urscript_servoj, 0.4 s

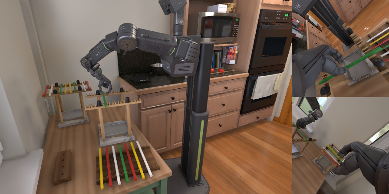R joints 131 113 -103 124 107 -61 -15, 392 -392 491, 34 19 -92, 81 44 39, 38, tips 12 13 105, 20 64 106, 5 65 106, -8 34 56, -18 33 50. L joints 108 6 -135 65 150 -79 -131, 519 58 300, 17 7 -98, 96 23 18, 20, tips 12 -23 105, 20 -56 105, 6 -55 105, -9 -35 49, -19 -34 45. Torso joints 839. Base. Camera 424 1023 614, -15 -93 -35, -99 17 -2
servoj([2.2817, 1.9700, -1.7895, 2.1627, 1.8632, -1.0704, -0.2670]) # right
rq_move(133) # right
set_thumb([0.012, 0.013, 0.105]) # right
set_index([0.020, 0.064, 0.106]) # right
set_middle([0.005, 0.065, 0.106]) # right
set_ring([-0.008, 0.034, 0.056]) # right
set_little([-0.018, 0.033, 0.050]) # right
servoj([1.8789, 0.1009, -2.3637, 1.1362, 2.6154, -1.3829, -2.2911]) # left
rq_move(192) # left
set_thumb([0.012, -0.023, 0.105]) # left
set_index([0.020, -0.056, 0.105]) # left
set_middle([0.006, -0.055, 0.105]) # left
set_ring([-0.009, -0.035, 0.049]) # left
set_little([-0.019, -0.034, 0.045]) # left
set_torso([0.839])
set_base([0.000, 0.000, 0.0000])

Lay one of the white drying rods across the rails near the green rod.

servoj([2.2822, 1.9691, -1.7875, 2.1586, 1.8658, -1.0733, -0.2692]) # right
rq_move(134) # right
set_middle([0.005, 0.065, 0.105]) # right
set_little([-0.017, 0.033, 0.050]) # right
servoj([1.9014, 0.5668, -2.2353, 1.5056, 2.4701, -1.1888, -1.7742]) # left
rq_move(189) # left
set_thumb([0.013, -0.022, 0.105]) # left
set_ring([-0.009, -0.034, 0.054]) # left
set_little([-0.018, -0.033, 0.048]) # left
set_torso([0.838])
set_base([0.000, 0.000, -0.0003])
